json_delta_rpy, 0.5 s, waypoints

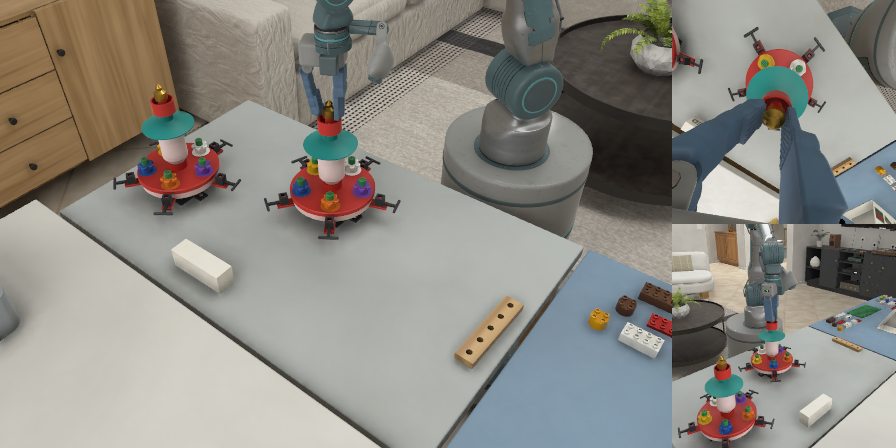R 428 -214 999, 0 0 -100, -47 88 0, 24. Base. Camera 1216 465 1640, -56 -49 -67, -64 77 -3

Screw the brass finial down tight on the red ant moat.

{"arm": {"position": {"x": 10.4, "y": 0.2, "z": 0.0}, "rotation": {"roll": -0.1, "pitch": 0.0, "yaw": -54.2}, "grip": 0.00}}
